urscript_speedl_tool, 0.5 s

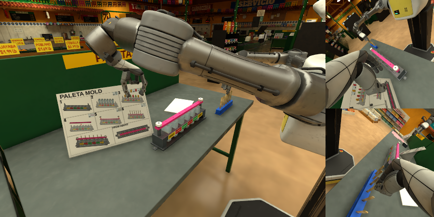R 454 400 1068, 0 100 1, -67 0 -75, 0, tips 17 44 134, 18 57 136, 7 47 75, -11 43 66. L -121 241 643, 0 100 -1, -85 -1 -52, 41, tips 14 -22 134, 25 -79 136, 7 -80 135, -11 -43 71. Base. Camera 1328, -1 44 90, 100 1 0

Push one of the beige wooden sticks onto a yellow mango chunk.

speedl(in_tool([-0.007, 0.052, -0.115, -0.02, 0.00, 0.00]), a=5) # right
rq_move(255) # right
set_thumb([0.000, 0.001, 0.002]) # right
set_index([0.001, -0.002, 0.001]) # right
set_middle([0.000, 0.000, -0.008]) # right
set_ring([0.000, 0.003, -0.009]) # right
speedl(in_tool([0.000, -0.001, 0.000, 0.00, 0.00, 0.00]), a=5) # left
rq_move(154) # left
set_thumb([0.000, 0.000, 0.000]) # left
set_index([0.000, 0.000, 0.000]) # left
set_middle([0.000, 0.000, 0.000]) # left
set_ring([0.000, 0.000, 0.000]) # left
set_base([0.000, 0.000, 0.000])
